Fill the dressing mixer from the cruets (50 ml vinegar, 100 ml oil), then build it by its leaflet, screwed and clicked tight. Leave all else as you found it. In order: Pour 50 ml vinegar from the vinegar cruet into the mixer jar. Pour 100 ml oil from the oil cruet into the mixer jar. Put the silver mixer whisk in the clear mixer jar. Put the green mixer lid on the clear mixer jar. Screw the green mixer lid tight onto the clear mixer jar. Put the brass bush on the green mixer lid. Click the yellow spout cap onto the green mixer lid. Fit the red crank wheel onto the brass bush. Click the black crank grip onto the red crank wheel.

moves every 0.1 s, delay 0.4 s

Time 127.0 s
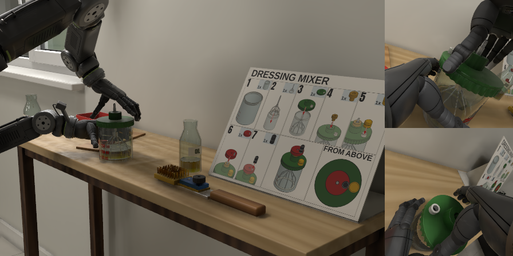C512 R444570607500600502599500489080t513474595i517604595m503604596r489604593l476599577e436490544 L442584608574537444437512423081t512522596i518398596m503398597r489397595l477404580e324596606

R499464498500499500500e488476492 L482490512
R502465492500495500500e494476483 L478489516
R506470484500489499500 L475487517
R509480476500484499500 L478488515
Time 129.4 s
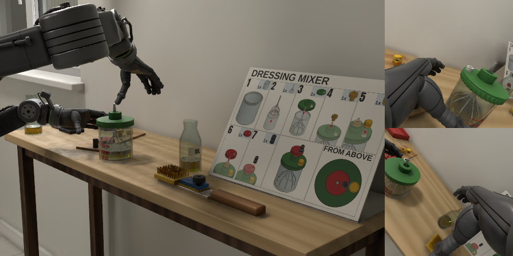C512 R464548560502600507550493587080t513475594i517604595m503604596r489605593l476599576e450508463 L430578617574537444437512424081t512524596i518398596m503398597r489397595l477403578e312592615

R510496473500481498500
R508496479500485499500
R505497485500489499500
R502498492500493499500
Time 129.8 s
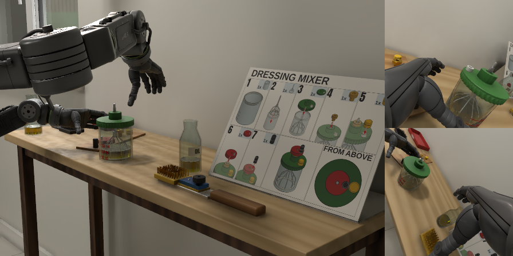C512 R469547549501600508524492597080t513475594i517604595m503604596r489605593l476599576e445517453 L430578617574537444437512423081t512524596i518398596m503398597r489397595l477403578e312592615

R500499496500497500500
hold
hold
hold
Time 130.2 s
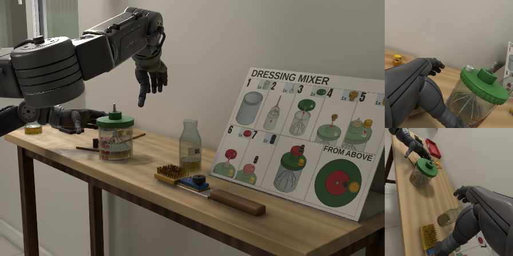C512 R472546542501600509506491599080t513475594i517604595m503604596r489605593l476599576e443521449 L430578617574537444437512423081t512524596i518398596m503398597r489397595l477403578e312592615

hold
hold
R498499501 L498500501
L498500502
